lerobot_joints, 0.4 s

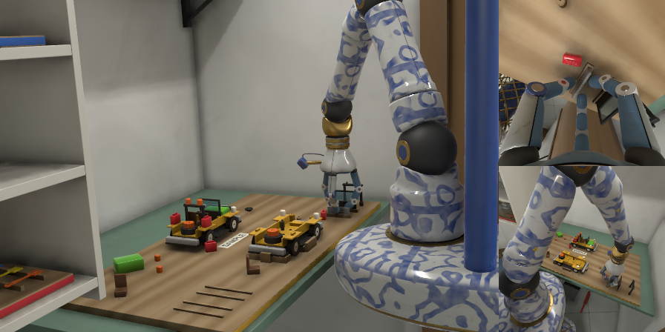R joints 43 23 -1 122 1 35 45, 338 -266 45, 1 0 -100, 0 -100 0, 26, tips 0 -20 146, 18 11 146, -19 11 146. Torso joints 485. Base. Camera -203 1212 471, 46 -86 -20, -89 -46 -6
{"j1.pos": 43.5, "j2.pos": 23.3, "j3.pos": -0.6, "j4.pos": 121.7, "j5.pos": 1.2, "j6.pos": 34.5, "j7.pos": 45.1, "grip.pos": 18, "thumb_x.pos": 0.0, "thumb_y.pos": -20.3, "thumb_z.pos": 146.3, "index_x.pos": 18.4, "index_y.pos": 10.6, "index_z.pos": 146.2, "middle_x.pos": -18.5, "middle_y.pos": 10.7, "middle_z.pos": 146.1, "t1.pos": 485.1, "forward.pos": 0.0, "left.pos": 0.0, "turn_left.pos": 0.0}

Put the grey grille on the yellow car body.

{"j1.pos": 43.4, "j2.pos": 23.7, "j3.pos": -0.7, "j4.pos": 121.7, "j5.pos": 1.3, "j6.pos": 34.0, "j7.pos": 45.1, "grip.pos": 0, "thumb_x.pos": 0.0, "thumb_y.pos": 1.5, "thumb_z.pos": 134.9, "index_x.pos": -8.5, "index_y.pos": -4.3, "index_z.pos": 130.1, "middle_x.pos": 7.3, "middle_y.pos": -4.4, "middle_z.pos": 130.0, "t1.pos": 485.0, "forward.pos": 0.1, "left.pos": 0.1, "turn_left.pos": 0.0}
